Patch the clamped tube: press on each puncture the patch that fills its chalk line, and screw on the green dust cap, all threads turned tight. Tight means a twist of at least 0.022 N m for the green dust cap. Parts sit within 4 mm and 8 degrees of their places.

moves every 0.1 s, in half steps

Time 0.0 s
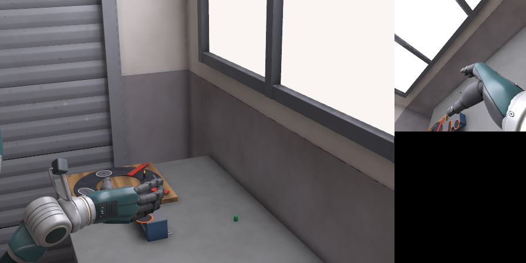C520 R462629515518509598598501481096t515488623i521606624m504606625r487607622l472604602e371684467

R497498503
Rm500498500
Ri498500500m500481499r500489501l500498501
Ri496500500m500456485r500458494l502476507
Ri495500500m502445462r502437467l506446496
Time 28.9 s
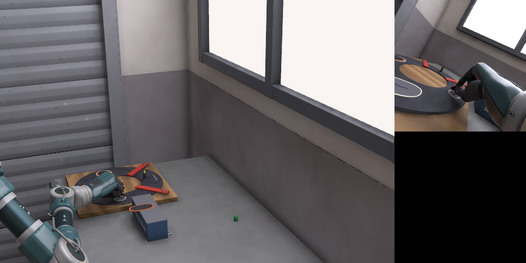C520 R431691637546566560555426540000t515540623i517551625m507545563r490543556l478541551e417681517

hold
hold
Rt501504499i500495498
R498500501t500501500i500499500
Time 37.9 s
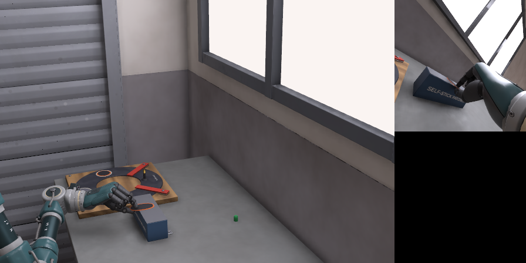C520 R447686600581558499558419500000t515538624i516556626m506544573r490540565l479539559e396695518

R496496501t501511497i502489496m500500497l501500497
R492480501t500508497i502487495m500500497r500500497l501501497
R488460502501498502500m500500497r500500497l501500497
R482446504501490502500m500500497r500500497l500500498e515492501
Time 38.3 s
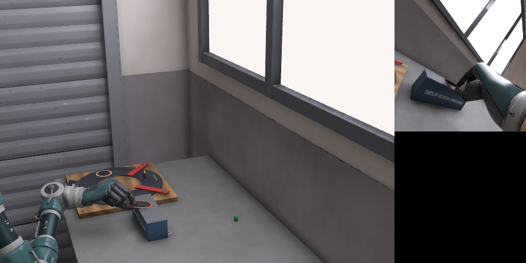C520 R446682600581559500559419500000t515541623i516554625m507544569r491540561l479539555e397695519

R479444508500482504500i502490496m500500497r500500497l500500498e522486490
R476456511498472507500
R475470518496466508500t502507498m500500497r499501498l500501498
R474484522496462508500
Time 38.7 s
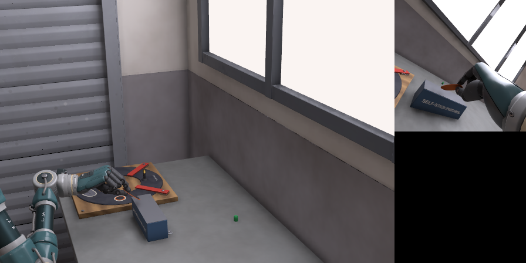C520 R441674603577562513561422512000t515542623i517554625m507544566r490540558l479540553e401692515

R474492527496462508500m500500497r500501498l500501499
R473498529496462506500e523474464
R473500531496460506500e527470462
R474502529496460506500i501490496m500501499r499501499l500501499e527468462
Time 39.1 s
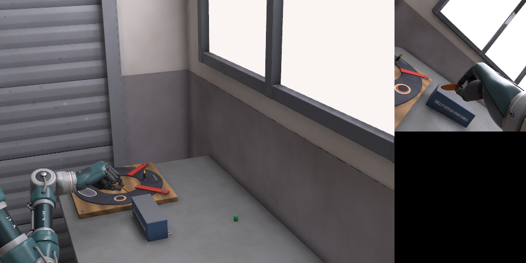C520 R437673608569566529559425529000t515542623i517554625m507544563r490541557l479541552e405687509

R474500529497460503500e525466465
R473500529496462501500e526464467
R473500531496462501500t502506498r500502499
R473500531496460501500
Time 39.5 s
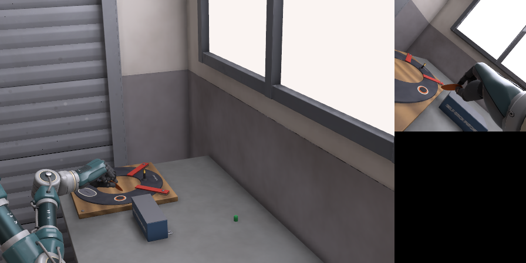C520 R430673616556569546549428549000t515542623i516554625m507545563r490542556l478542551e410680503

R475500531498460501500
R476500528497460499500
R475502531499460498500
R475502531499462498500
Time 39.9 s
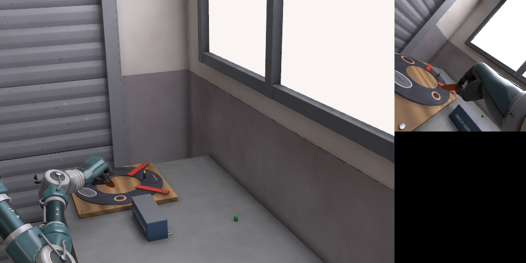C520 R425674622541570559532428562000t515542623i516554625m507545563r490543555l478542551e415673499

R475502531501462497500
R477500530503460497500
R478500532503460497500
R478500532505462496500
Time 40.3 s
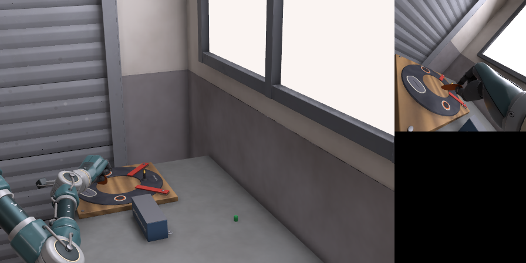C520 R419674629525568569512427568000t515542623i516554625m507545563r490543555l478542551e420667498

R476502532507462495500
R475502531507460495500
R478502532507460497500
R480502531507462497500
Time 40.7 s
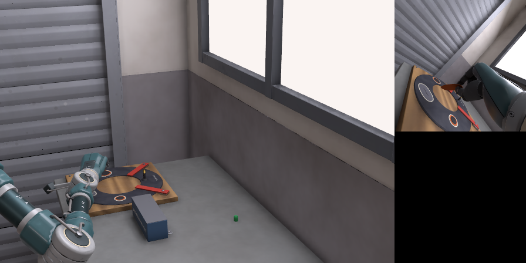C520 R414675636506564576491424565000t515542623i516554625m507545563r490543555l478542551e426662502

R478504532508462499500
R478504532508464499500
R480506531508464499500
R482508526508468499500
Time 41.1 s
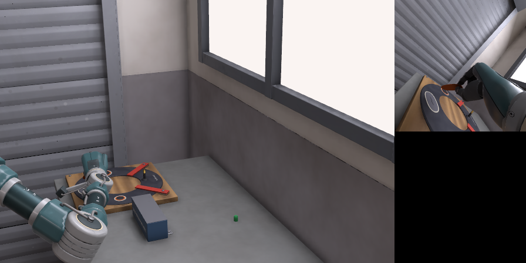C520 R409676642486560579475421555000t515542623i516554625m507545563r490543555l478542551e432658511

R485508523506472500500
R484510521504478500500e506508534
R485512518503484501500e500512530
R487516516e498514522
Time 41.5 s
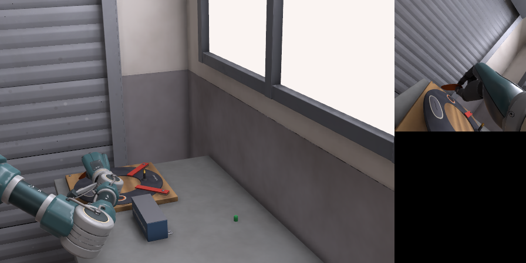C520 R406678646474557578467419548000t515542623i516554625m507545563r490543555l478542551e433659518

R490516514
R493512509500500500500
R497504503
hold
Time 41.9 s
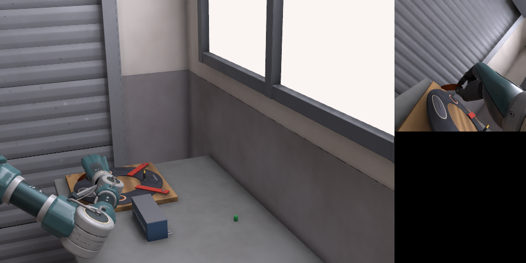C520 R405681648472556578466418547000t515542623i516554625m507545563r490543555l478542551e433661520

hold
R497512499501502497500
R496524500503502497500
R496530500503504497500
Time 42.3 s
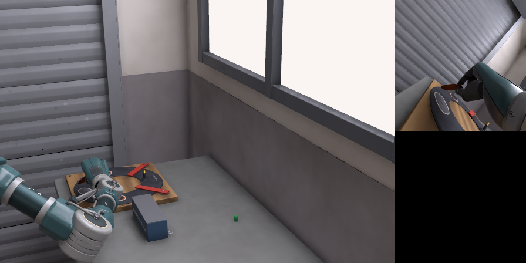C520 R405684648473556579465418546000t515542623i516554625m507545563r490543555l478542551e431663520

R497526499503502497500
R499526498
R501524497
R502520495
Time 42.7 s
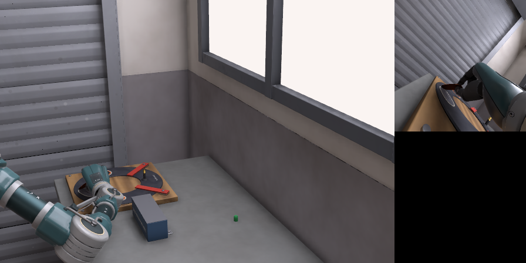C520 R405688647475555579465418546000t515542623i516554625m507545563r490543555l478542551e429667520

R504516494
R504514494
R503514497
R501512497
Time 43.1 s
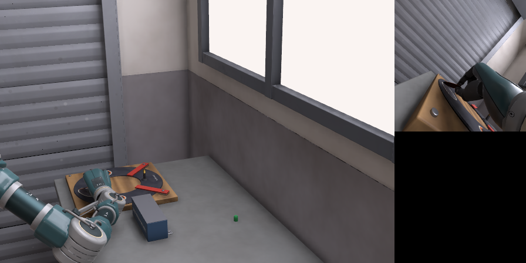C520 R406692646474555579465418546000t516541623i516554625m507545563r490543555l478542551e428668519

R501510497
hold
hold
R498500501
hold
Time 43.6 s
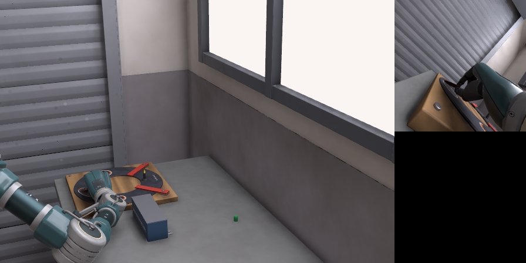C520 R407693646474555579465418546000t516541623i516554625m507545563r490543555l478542551e428668519

Rt501505499i501492497
Rt500502499i500497499
Rt500500499i500501500
Rt500499500i500502500
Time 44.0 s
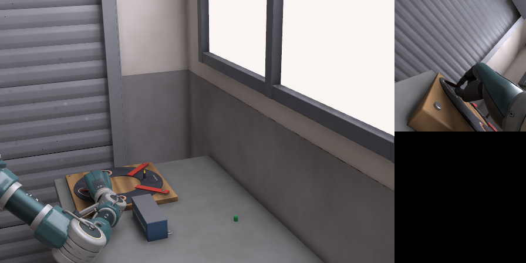C520 R407693646474555579465418546000t516539623i516555625m507545563r490543555l478542551e428668519

Rt500498500i500502500
Rt500498500i500502500
hold
Rt500498500i499502500m500500502r500499502l500499501
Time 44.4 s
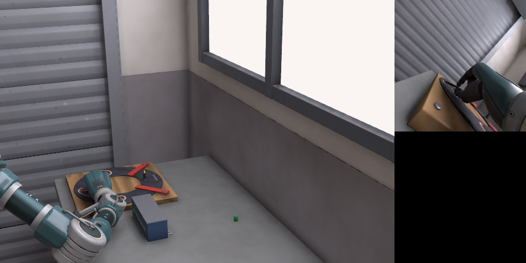C520 R407693646474555579465418546000t516537623i516557625m507545563r490543556l478542551e428668519

Rt500498500m500499507r500498506l500498505
Rt500498501i500502501m500499505r500499504l500499504
R499500498t500498501m500499507r500497504l501499506
R510498488500502500500i500501500m499499505r500498504
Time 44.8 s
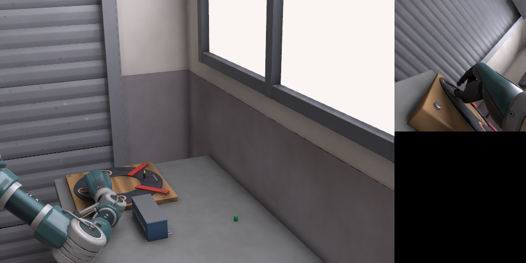C520 R407693645475555579465418546002t515535624i516559626m507544570r490540561l478539557e428668518

R520496480496502501500m499500505l501499504
R520494480489502506500r500500502l500500502
R511494489483504513500r500500502
R505494496481504513500
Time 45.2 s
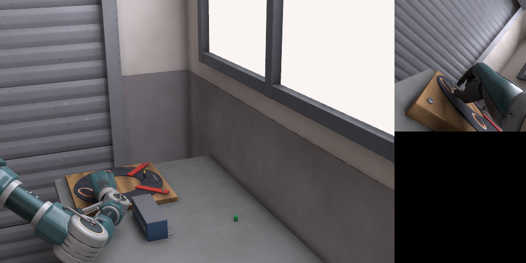C520 R411692642473560575471420553002t515534625i516560625m506544574r490539565l478539559e430664515

R504492499485504510500r500501501
R504494499488502507500r500501501
R499496498491502505500
hold
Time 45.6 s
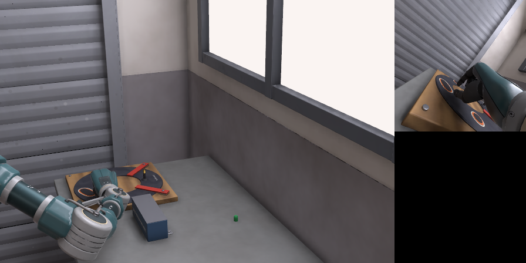C520 R411691641471565571476424560002t515534625i516560625m506544574r490540566l478539560e433659515

hold
hold
R486496514497500499500
R475494524492500496500
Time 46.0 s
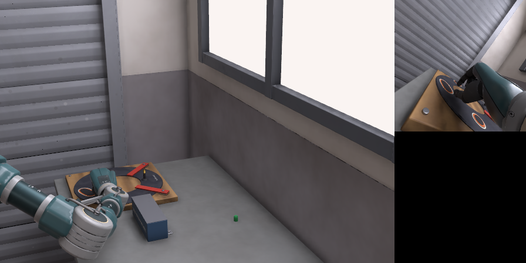C520 R410691642471566570476424561002t515534625i516560625m506544574r490540566l478539560e433658516

R465494532490500495500
R465496532490500495500
R466498530
R475502524495500498500
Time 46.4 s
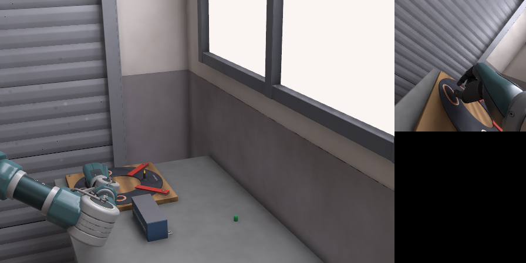C520 R404691648473570566474429565002t515534625i516560625m506544574r490540566l478539560e436655523

R482508515
R490510508
R496512500
R499510496
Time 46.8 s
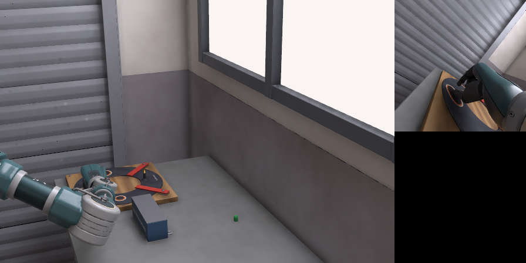C520 R402693649473571565473430566002t515535624i516560625m506544574r490540566l478539560e436656525

R501510497
R499512498
R498512501t499496501
R498512501t499494501
